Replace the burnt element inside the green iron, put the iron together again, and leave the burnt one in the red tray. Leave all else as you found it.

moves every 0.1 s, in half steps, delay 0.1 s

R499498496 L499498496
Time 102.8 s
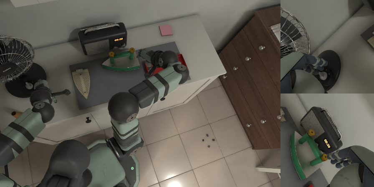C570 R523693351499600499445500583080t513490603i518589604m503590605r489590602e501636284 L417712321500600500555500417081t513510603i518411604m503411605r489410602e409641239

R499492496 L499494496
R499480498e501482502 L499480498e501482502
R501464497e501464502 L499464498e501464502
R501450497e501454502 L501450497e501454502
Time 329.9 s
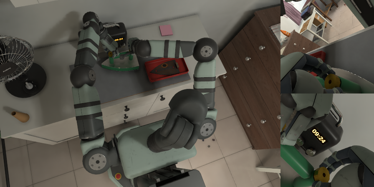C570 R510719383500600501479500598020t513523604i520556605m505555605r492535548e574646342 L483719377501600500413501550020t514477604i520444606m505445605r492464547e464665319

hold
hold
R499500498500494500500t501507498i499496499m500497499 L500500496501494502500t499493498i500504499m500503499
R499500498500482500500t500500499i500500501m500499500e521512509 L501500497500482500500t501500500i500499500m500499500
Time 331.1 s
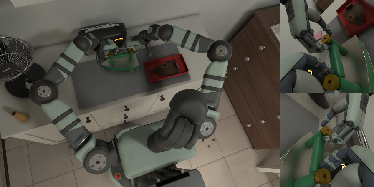C570 R510719383501600500400501504030t513518604i520561605m505561605r492535547e592655347 L482720377500600499435499424030t514482604i520440605m505440605r492464547e432662301

R499498496500392500500 L502498499500390500500t499500500i500499500r500502505
R499498496500392500500r500499505 L502498499500390500500r500502505
R500498496500394500500r500499505 L502500499500388500500r500501504
R500496496499402498500 L502500499500396500500r500500503e603456540
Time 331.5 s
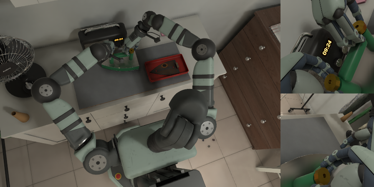C570 R509719383500600501427501432031t513517604i520561605m505561605r492534553e572656348 L482720377500600499510499400031t513482604i520439606m505439605r492466553e441656305

R500496496499438498500 L502498499501434502500
R502496495499476498500 L501496497503474501500
Lr500500501
R500498496500500500500
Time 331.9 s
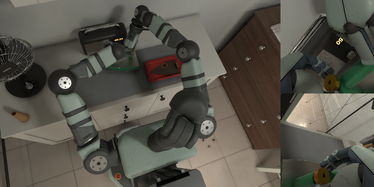C570 R510719383501600501449501414031t513517604i520561605m505561605r492534555e563659347 L483719377500600500538500408031t513482605i520439606m505439605r492466555e450652308

hold
hold
R501500497500502500500t500504500i500496500m500497500 Lt500496500i500504500m500503500e506494500
R501500497t500505500i500495500m500496500 Lt500495500i500506500m500505500
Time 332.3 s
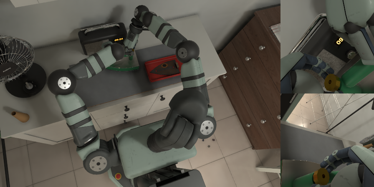C570 R510719383501600501448501414030t513518604i520561605m505560605r492534555e563659347 L482720377500600500538500408030t513482605i520439606m505440605r492466555e451651307

R501500497500502500500t500505500i500494500m500496500 L501498497t500495500e507490497
Rt499500500i500495500m500496500 L499500498498502501500t500495500i500505500m500505500e507490497
R501498497500504500500t500499500m500496501 L501500497500506500500t500497499i500502499m500501499
R501498497500514500500t500506499i499497499m500499500 L501500497500514500500t500492498i499504499m500503499r500500498
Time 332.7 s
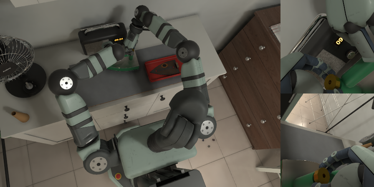C570 R510719383501600501447501415023t513520605i521556606m505556605r492534555e563659347 L482719377500600500536500407022t513479605i520444606m505444605r492466555e452649306

R501500497500546500500t501512497i499495498m500497498r500500498 L501500497500544500500t501487496i499506498m500505498
R501502497501578502500t501516496i499493498m500495497 L501498497500576500500t501486496i499507498m500506498r500500497
R501500497501594502500t502514496r500500497 L499498498500594500500i499508498m500506498
R500500496501596502500t503514496i498492498m500495498e598508506 L499498498502598499500r500500498
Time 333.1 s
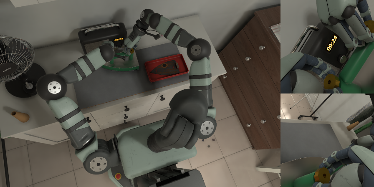C570 R510719383500600500413500450020t511522604i521555605m505555604r492534553e579656348 L483720377500600499490499401021t513477604i520444605m505444605r492466553e439652301

R501500497502596499500i498493498r500500498 L499496498502598499500r500500498
R501500497502590499500r500500498 L500496500502592499500r500500498
R501498497501558502500r500500498 L502496499502558499500
L501496497502522499500t499486496r500500498
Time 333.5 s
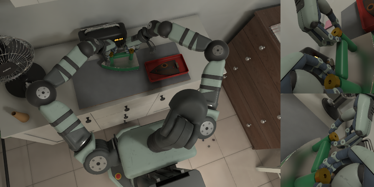C570 R510719383500600500400500507020t510523604i520554605m505555604r492534551e593656347 L482720377500600500435500424020t514477604i520444605m505445605r492466550e434656299

Rt505513497r500500498
hold
Lr500499498
Rt505514497r500501499
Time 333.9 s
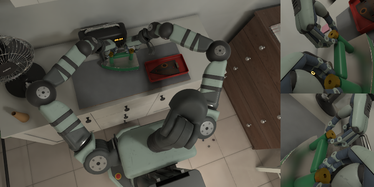C570 R510719383500600500400500508020t511523604i520555605m505555604r492534549e593657347 L482720377500600500434500425020t514477604i520444605m505445605r492466548e434657299

L501496497
L501494497
Rr499501499 Lr500499499
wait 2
R501500497502516499500t506518494i499490497m499493498r500501499 L501494497500514500500t499482494i499510497m500507497
R501500497502530499500t506519494m499492498 L501496497500530500500t500481494i499511497m500508497
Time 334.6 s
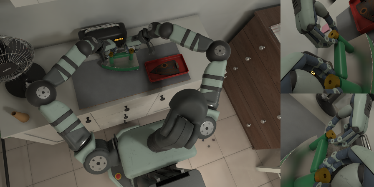C570 R510719383500600500400500509020t511523604i520555605m505555604r491535547e593656347 L482720377500600500433500426020t513477604i520444605m505445605r492464547e434657299

R501498497500536500500i498490497 L501496497500536500500t500480494m500509497
R499498498501534502500m500492497e503506503 L501494497500534500500i498511497
R499500498501522502500 L501496497500522500500
R501500497
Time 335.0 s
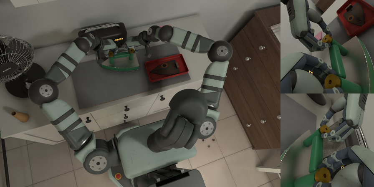C570 R510719383500600501406500533019t512523604i520555605m504555605r491536547e595656347 L482720377500600499417500444019t513477604i521445606m505445605r492464547e436657301

hold
hold
R501500497500514500500 L501496497500514500500
R501500497500530500500 L501496497502528499500
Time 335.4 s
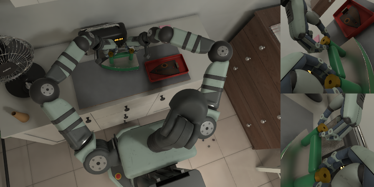C570 R510719383500600500407500538019t512523604i520555605m504555605r491536547e595656347 L482720377500600499415500448019t514477604i520445606m505445605r492464547e436657302

R501498497502536499500 L501496497502536499500
R501498497502534499500 L500496496501534502500
R501498497500520500500 L501496497501522502500
R501498497500508500500 L501496497500508500500
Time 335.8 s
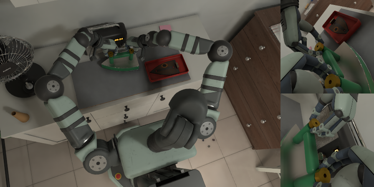C570 R510719383500600500418500557019t511523604i520555605m505555605r491536547e593654346 L482719377500600500405500468019t514477605i520445606m505445605r492464547e440657304

hold
L500496496t498481493
R502500499500502500500t506514496i499492498m500494498 L502496495500502500500
R502500499500516500500t502505499i499497499m500498499 L502496495500514500500
R501498497500530500500t500499500i500501500m500501500 L501496497500528500500
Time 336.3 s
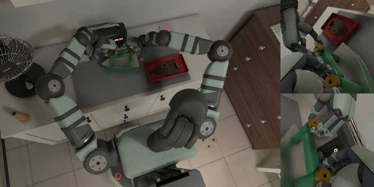C570 R510719383500600500419500559019t511523604i521555605m505555605r491536547e593654346 L482720377500600500405500469019t514477604i520445606m505445605r492464547e441657305

R501498497501534502500 L501496497500536500500
R501498497503532501500t501499500i499501500m500501500 L500496496500534500500
R501498497502522499500m500501500 L502496495500522500500
Rt501497500i500503500m500503500 Lt497481493
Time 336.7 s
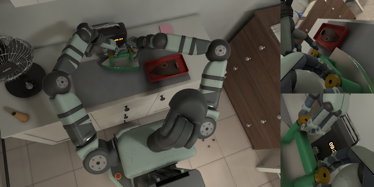C570 R510719383500600501435500576023t510521604i520557606m505557605r491536547e589651345 L482719377500600500400500492019t515477604i520445606m505446605r492464547e446657308

Rt501496500i500504500m500504500
Rt501496500m500503500
Rt501498500r500499502
Rr500498505 Lt496481494
